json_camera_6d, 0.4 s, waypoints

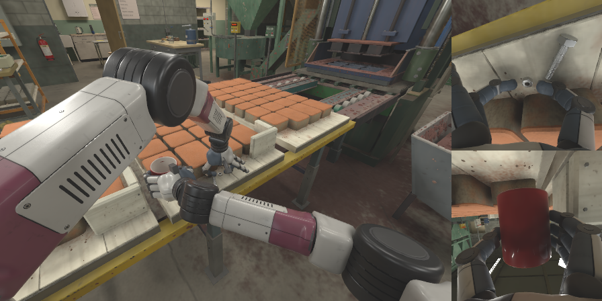R -183 75 578, -55 -12 83, -80 33 -49, 71, tips 0 -47 145, 23 40 147, 0 42 147, -23 41 147. L -21 93 745, 0 71 70, -96 20 -20, 27, tips 0 24 129, 23 -103 129, 0 -22 131, -23 -103 129. Camera 1284, 0 -82 -57
{"right": {"position": [-0.183, 0.075, 0.578], "rotation": [0.217, 0.935, 0.281, -0.805, 0.334, -0.490], "gripper": 0.071, "thumb": [0.000, -0.047, 0.145], "index": [0.023, 0.040, 0.147], "middle": [0.000, 0.042, 0.147], "ring": [-0.023, 0.041, 0.147]}, "left": {"position": [-0.021, 0.093, 0.745], "rotation": [0.286, 0.673, -0.682, -0.958, 0.199, -0.205], "gripper": 0.027, "thumb": [0.000, 0.024, 0.129], "index": [0.023, -0.103, 0.129], "middle": [0.000, -0.022, 0.131], "ring": [-0.023, -0.103, 0.129]}}

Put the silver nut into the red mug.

{"right": {"position": [-0.183, 0.075, 0.577], "rotation": [0.217, 0.934, 0.282, -0.805, 0.335, -0.490], "gripper": 0.056, "thumb": [0.000, -0.014, 0.139], "index": [0.023, 0.023, 0.145], "middle": [0.000, 0.024, 0.144], "ring": [-0.023, 0.023, 0.145]}, "left": {"position": [-0.021, 0.098, 0.748], "rotation": [0.285, 0.674, -0.681, -0.958, 0.200, -0.204], "gripper": 0.026, "thumb": [0.000, 0.022, 0.129], "index": [0.023, -0.103, 0.129], "middle": [0.000, -0.020, 0.131], "ring": [-0.023, -0.103, 0.129]}}
